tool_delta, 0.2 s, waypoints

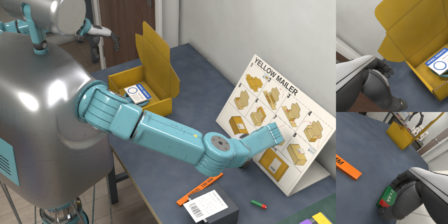R 246 1198 1104, 2 100 2, -58 -1 82, 50, tips 15 12 125, 21 77 125, 4 77 126. L -249 1060 1566, 13 99 -1, -87 11 -49, 71, tips 15 -4 124, 22 -90 126, 4 -89 125. Base. Camera 1214, 0 66 75, 100 0 0

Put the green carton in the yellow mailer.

R500500500500500500485t501514499i500492499m500493499 L500500500500500500499t500500500i501499500m500500500 B500500500
